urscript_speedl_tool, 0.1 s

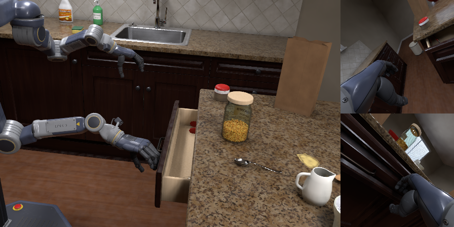R -34 690 998, 43 87 -22, 86 -48 -20, 46, tips 15 17 125, 21 77 126, 3 77 125, -12 77 121, -28 80 109. L -146 527 1509, 25 97 8, -91 26 -32, 78, tips 15 0 124, 21 -93 125, 4 -93 125, -13 -93 121, -27 -91 108. Camera 723, 3 44 90, 100 -6 0

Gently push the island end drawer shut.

speedl(in_tool([0.023, 0.126, 0.069, -0.04, -0.01, -0.03]), a=5) # right
rq_move(127) # right
set_thumb([0.000, 0.000, 0.000]) # right
set_index([0.000, 0.000, 0.000]) # right
set_middle([0.000, 0.000, 0.000]) # right
set_ring([0.000, 0.000, 0.000]) # right
set_little([0.000, 0.000, 0.000]) # right
speedl(in_tool([0.000, 0.000, 0.000, 0.00, 0.00, 0.00]), a=5) # left
rq_move(48) # left
set_thumb([0.000, 0.000, 0.000]) # left
set_index([0.000, 0.000, 0.000]) # left
set_middle([0.000, 0.000, 0.000]) # left
set_ring([0.000, 0.000, 0.000]) # left
set_little([0.000, 0.000, 0.000]) # left
